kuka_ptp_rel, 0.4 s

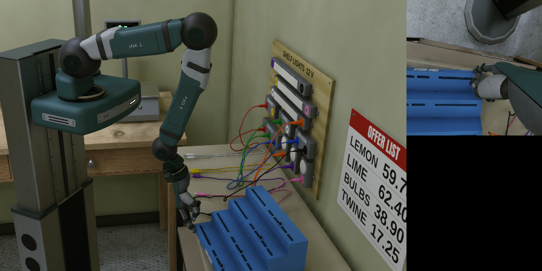R joints -16 69 133 -49 -164, 417 78 74, 89 9 -45, -45 9 -89, 0, tips 33 78 94, 36 117 118, 5 41 64. Torso joints 901. Base. Camera 880 -1002 854, -37 83 -41, 91 41 2

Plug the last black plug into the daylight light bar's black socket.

PTP_REL {A1 -0.61, A2 -0.53, A3 -0.58, A4 1.36, A5 -0.13}
SET_index({index_x -2.7, index_y -0.5, index_z 0.3})
